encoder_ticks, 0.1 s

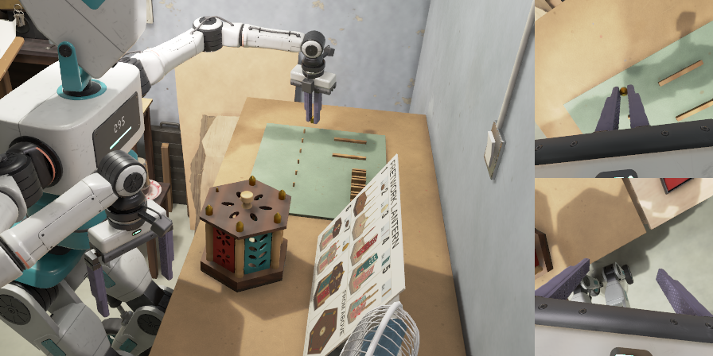R joints 99 74 -74 129 -72 107 -91, 319 -299 147, 0 0 -100, -50 -87 0, 128. L joints 110 73 -113 70 87 -86 73, 465 617 64, 4 17 -98, 97 -24 0, 15. Torso joints 266. Base. Camera 735 -1008 948, -20 80 -56, 96 27 4
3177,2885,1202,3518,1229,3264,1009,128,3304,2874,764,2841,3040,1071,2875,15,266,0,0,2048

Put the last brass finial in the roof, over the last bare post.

3178,2885,1202,3518,1230,3265,1008,128,3371,2898,740,2970,3039,1035,2912,0,265,0,0,2048
